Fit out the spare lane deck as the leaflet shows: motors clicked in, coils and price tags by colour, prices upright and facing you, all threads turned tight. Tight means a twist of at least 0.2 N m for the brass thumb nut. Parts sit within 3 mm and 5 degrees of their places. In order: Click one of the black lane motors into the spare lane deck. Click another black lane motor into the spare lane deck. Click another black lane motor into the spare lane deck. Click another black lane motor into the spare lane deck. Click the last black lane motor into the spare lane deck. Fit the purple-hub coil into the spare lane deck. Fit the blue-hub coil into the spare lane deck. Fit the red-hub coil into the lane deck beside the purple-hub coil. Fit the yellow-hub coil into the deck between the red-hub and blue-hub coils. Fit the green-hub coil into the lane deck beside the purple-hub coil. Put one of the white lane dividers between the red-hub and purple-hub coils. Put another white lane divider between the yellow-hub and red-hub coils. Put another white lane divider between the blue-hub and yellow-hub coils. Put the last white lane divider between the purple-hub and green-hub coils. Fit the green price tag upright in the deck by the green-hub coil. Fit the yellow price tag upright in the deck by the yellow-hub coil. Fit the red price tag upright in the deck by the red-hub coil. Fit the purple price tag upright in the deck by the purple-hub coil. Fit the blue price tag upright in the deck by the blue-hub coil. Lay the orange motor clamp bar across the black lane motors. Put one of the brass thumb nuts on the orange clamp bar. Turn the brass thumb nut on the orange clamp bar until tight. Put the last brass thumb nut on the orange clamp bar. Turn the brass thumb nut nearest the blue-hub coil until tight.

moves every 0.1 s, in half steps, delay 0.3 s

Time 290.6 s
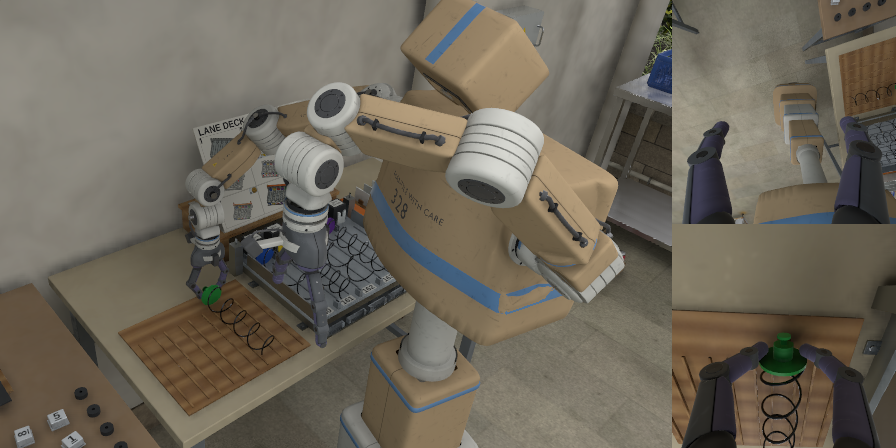C533 R437763568500600500573500568036t500473646i500526647e472655587 L495649427500600500453500588126t500575646i500426647e550575411

R503498498t500506500i500495500
R503500498
Rt500506500i500495500
Rt500506500i500495500
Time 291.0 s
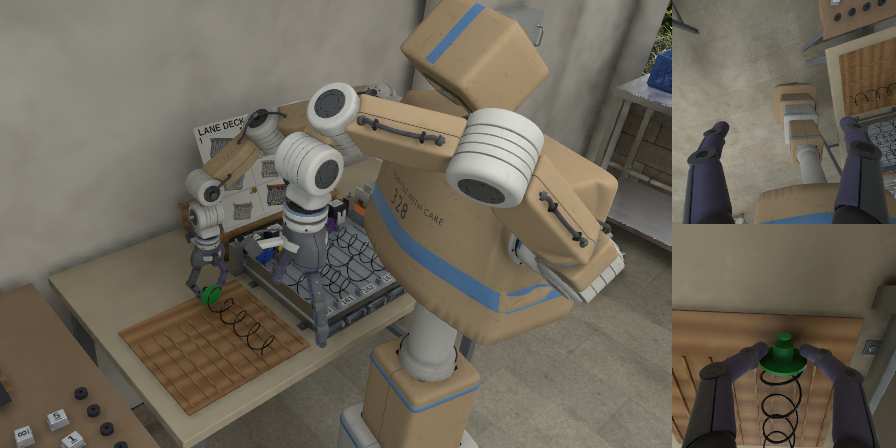C533 R437763568500600500573500568035t500474646i500525647e472655587 L495649427500600500453500588126t500575646i500426647e549575411

Rt500506500i500495500
Rt500506500i500495500
Rt500507497i500490497
Rt500520490i500470485
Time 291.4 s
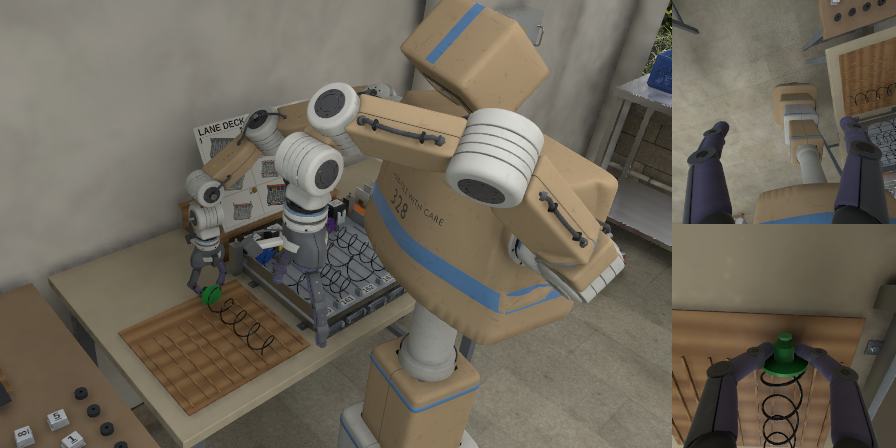C533 R437764567500600500573500568022t500482647i500520647e472655587 L495649427500600500453500588126t500575646i500426647e549575411

Rt500532481i500455470
R504492499t500535477i500451464
R504478499t500535478
R503458500
